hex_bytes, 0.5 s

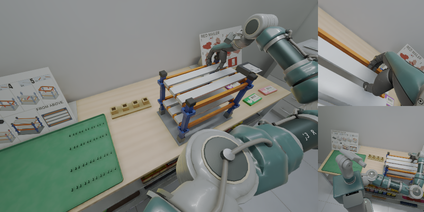R 267 327 551, -1 100 -1, -45 0 89, 36, tips 15 20 124, 23 71 125, 6 71 125, -10 43 56, -22 42 51. Base. Head -56 48. Camera 1444, 0 74 67, 100 0 0

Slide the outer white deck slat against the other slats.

8088008098008008008FE8017A0809804845807801844808800800800800800800800800800800800
